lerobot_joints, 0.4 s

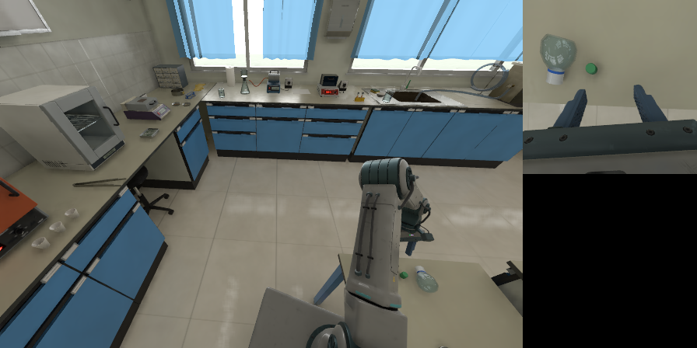R joints -3 60 -39 91 20 56 119, 494 -256 116, -38 -15 -91, -38 92 0, 64. Torso joints 565. Base. Camera 2 178 843, 70 25 -67, 34 -94 0
{"j1.pos": -2.8, "j2.pos": 60.0, "j3.pos": -39.5, "j4.pos": 91.2, "j5.pos": 19.6, "j6.pos": 55.6, "j7.pos": 118.9, "grip.pos": 58, "t1.pos": 564.7, "forward.pos": 0.0, "left.pos": 0.0, "turn_left.pos": 0.0}

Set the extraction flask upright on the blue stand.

{"j1.pos": 12.1, "j2.pos": 71.4, "j3.pos": -40.8, "j4.pos": 68.9, "j5.pos": 24.3, "j6.pos": 69.7, "j7.pos": 127.4, "grip.pos": 58, "t1.pos": 564.7, "forward.pos": -0.1, "left.pos": 0.0, "turn_left.pos": 0.0}
